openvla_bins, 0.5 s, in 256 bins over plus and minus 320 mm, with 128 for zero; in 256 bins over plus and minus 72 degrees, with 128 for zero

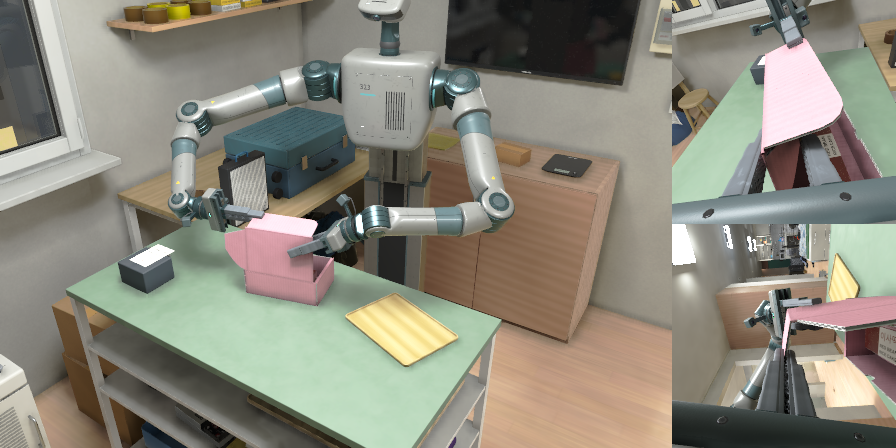R -219 -21 1687, 94 14 -30, 9 77 64, 2. L -112 71 1644, -84 30 45, 33 -37 87, 37. Base. Camera 1000, -2 -88 -47

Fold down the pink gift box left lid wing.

128 128 128 128 128 128 0 124 129 127 127 128 128 52 128 128 128
